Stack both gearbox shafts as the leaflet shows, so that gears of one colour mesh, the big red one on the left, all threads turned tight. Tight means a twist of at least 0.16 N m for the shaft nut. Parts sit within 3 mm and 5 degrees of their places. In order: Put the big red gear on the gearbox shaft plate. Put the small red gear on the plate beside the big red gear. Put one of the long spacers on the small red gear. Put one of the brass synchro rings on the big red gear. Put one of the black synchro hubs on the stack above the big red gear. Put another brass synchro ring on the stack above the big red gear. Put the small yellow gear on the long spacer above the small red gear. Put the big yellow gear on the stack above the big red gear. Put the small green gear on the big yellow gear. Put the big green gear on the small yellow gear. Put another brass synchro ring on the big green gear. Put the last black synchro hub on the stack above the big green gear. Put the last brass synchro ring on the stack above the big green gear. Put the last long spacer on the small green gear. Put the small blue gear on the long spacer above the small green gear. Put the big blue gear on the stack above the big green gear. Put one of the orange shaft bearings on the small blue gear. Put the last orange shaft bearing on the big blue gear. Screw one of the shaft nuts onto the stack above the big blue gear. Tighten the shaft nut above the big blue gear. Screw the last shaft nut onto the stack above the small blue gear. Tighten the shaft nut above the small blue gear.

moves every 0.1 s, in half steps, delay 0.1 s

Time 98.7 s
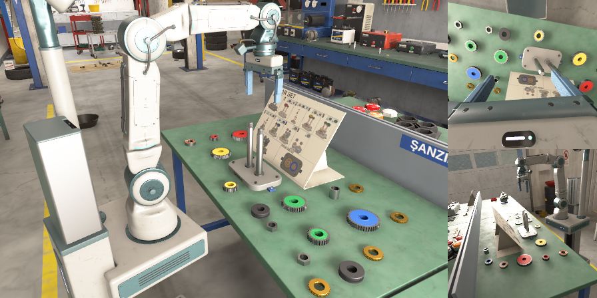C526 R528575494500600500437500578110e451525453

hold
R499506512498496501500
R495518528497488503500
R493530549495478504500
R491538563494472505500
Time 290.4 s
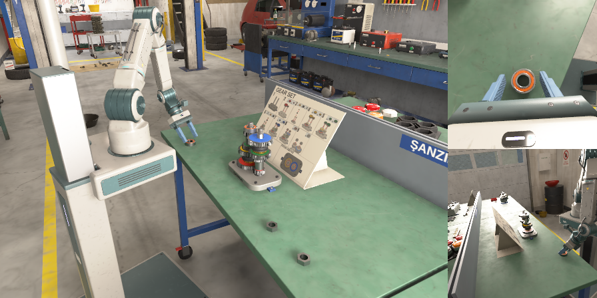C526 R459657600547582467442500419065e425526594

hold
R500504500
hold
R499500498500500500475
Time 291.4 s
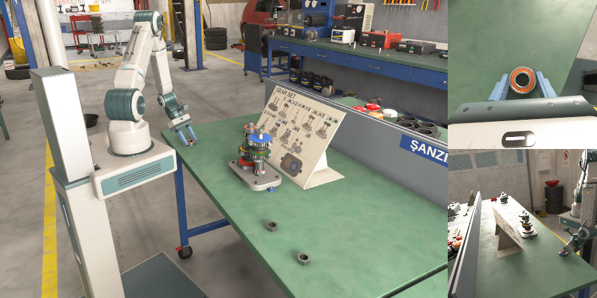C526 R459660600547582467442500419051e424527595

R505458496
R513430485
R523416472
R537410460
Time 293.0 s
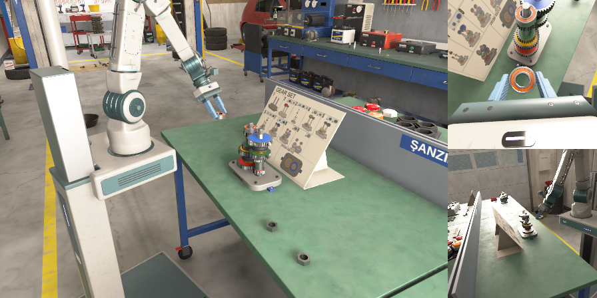C526 R498610555546582467442500419051e428494538

R570468421
R570472421
R571476420
R571482418
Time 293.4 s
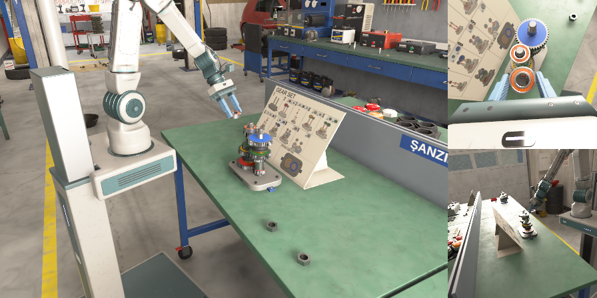C526 R512604538546582467442500419051e429494533

R571488418
R570496421
R564502428
R549506443
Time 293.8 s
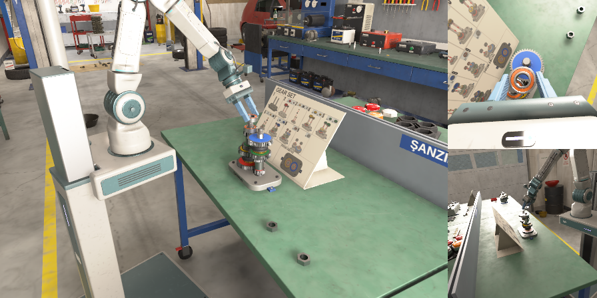C526 R527604522546582467442500419051e436495533

R533508461
R516504482
hold
hold
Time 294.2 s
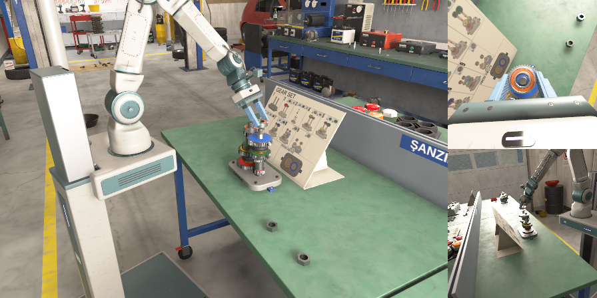C526 R531605516546582467442500419051e440496533

hold
R500500500
hold
R500506500
R500518500
R500528500
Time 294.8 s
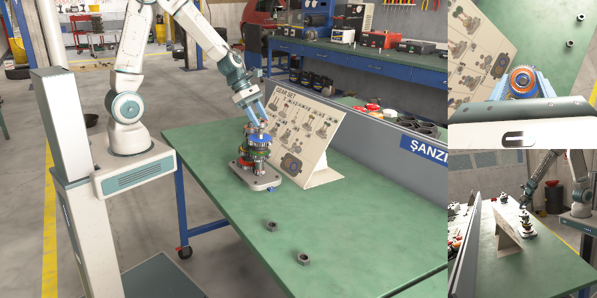C526 R531605516546582467442500419051e441497534

R500532500
R498532501
R498532501
R500528500e518512529
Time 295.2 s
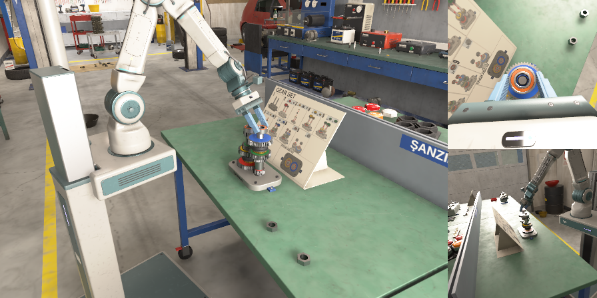C526 R531612517547582467442500419051e446499538

R500522500
R498514501
hold
hold
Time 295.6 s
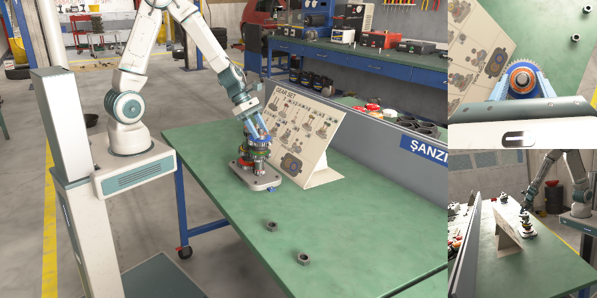C526 R531616517547582467442500419051e448501542

R500500500500500500510
R500498500500500500509
hold
hold
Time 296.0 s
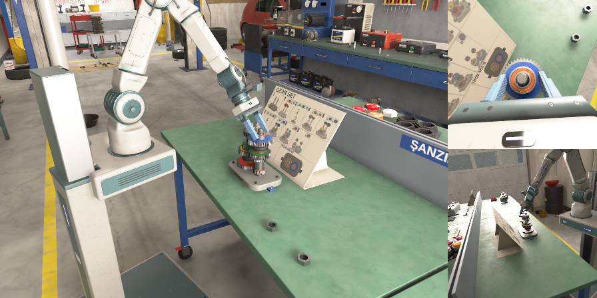C526 R531616517547582466442500419060e448501542

hold
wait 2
R501482497500502500500
R502464490503506501500
R505464458505514506500
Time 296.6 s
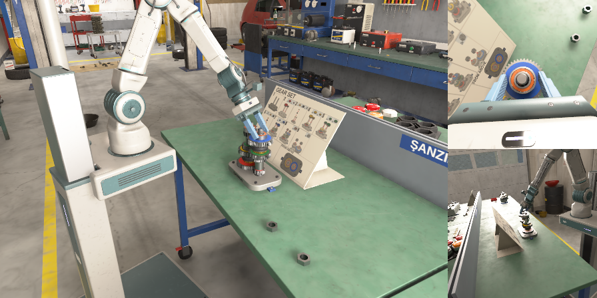C526 R531614516546582466441500419060e446499538

R511480423509524511500
R519502400510528513500
R518516393511526510500
R515524392510526509500
